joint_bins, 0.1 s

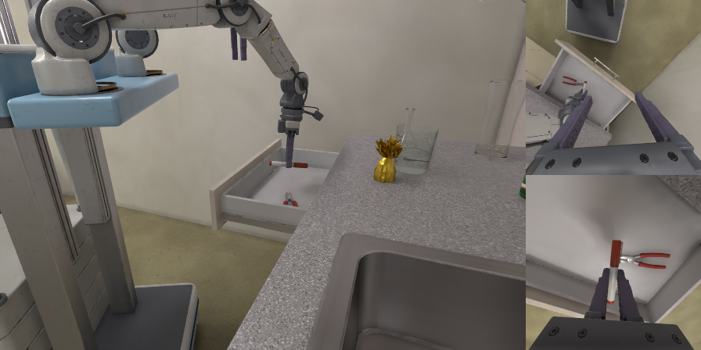R joints -37 74 63 0 48 -139, 703 133 791, -7 -6 -100, -5 -100 6, 14. L joints 17 0 126 0 54 1, 561 270 1107, 0 0 -100, -30 95 0, 80. Torso joints 762. Camera 564 -784 1128, 6 92 -38, 100 -7 -2

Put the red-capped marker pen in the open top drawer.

124 138 118 128 123 122 2 128 128 128 128 128 128 255 128
